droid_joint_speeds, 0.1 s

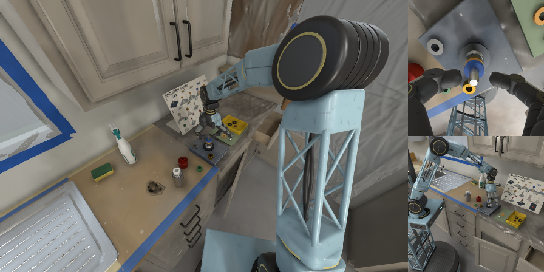R joints -13 26 18 103 -10 53 101, 631 288 1035, 0 0 -100, 40 -92 0, 39, tips 0 -32 158, 30 123 159, 0 30 161, -30 123 159. Torso joints 485. Base. Head 10 44. Camera 21 217 1641, 71 12 -70, 17 -99 0

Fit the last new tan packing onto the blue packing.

[0.03, 0.02, -0.11, -0.24, 0.07, 0.21, 0.17, 0.75, 0.000, 0.000, 0.000, 0.000, 0.000, 0.000, 0.000, 0.000, 0.000, 0.000, 0.000, 0.000, -0.001, 0.000, 0.000, 0.00, 0.00, 0.00]
